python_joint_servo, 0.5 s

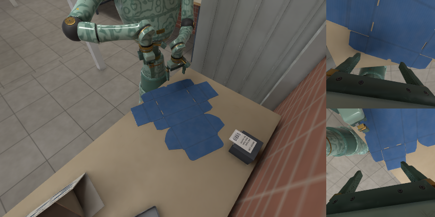R joints 68 49 -85 120 103 -104 22, 361 -197 260, 0 0 -100, 99 -14 0, 110. L joints 20 -4 -46 85 55 -126 91, 348 -8 114, 0 0 -100, 0 -100 0, 110. Torso joints 503. Base. Camera 997 -459 836, -51 28 -81, 50 87 -2
right.servo_j([1.192, 0.855, -1.489, 2.089, 1.798, -1.822, 0.380])
right.gripper.move(0.110)
left.servo_j([0.353, -0.066, -0.804, 1.486, 0.962, -2.191, 1.596])
left.gripper.move(0.110)
torso.move(0.503)
base.move(0.000, 0.000, 0.000)

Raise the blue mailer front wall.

right.servo_j([1.194, 0.854, -1.490, 2.095, 1.798, -1.824, 0.388])
left.servo_j([0.349, -0.063, -0.804, 1.494, 0.963, -2.194, 1.598])
base.move(0.050, -0.073, 0.038)
